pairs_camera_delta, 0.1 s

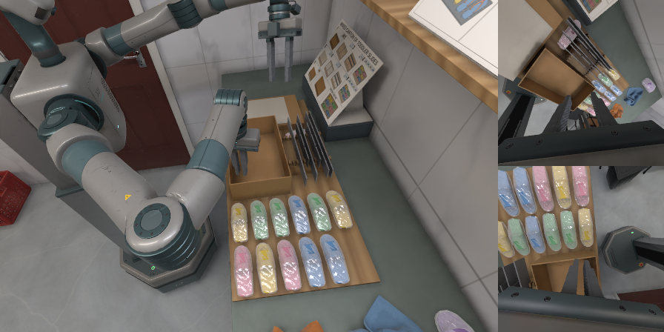R -24 14 799, 8 64 76, -98 -9 18, 12. L 103 -293 816, 7 89 45, 81 22 -55, 48. Base. Camera 1631, -8 -64 -76

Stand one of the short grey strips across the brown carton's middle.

R: position x=+0 y=+1 z=-1 rotation rx=+0.0 ry=+0.1 rz=+0.0 | L: position x=+0 y=+1 z=-1 rotation rx=+0.1 ry=+0.0 rz=+0.0 | base forward=-3 left=-13 turn_left=+6.2
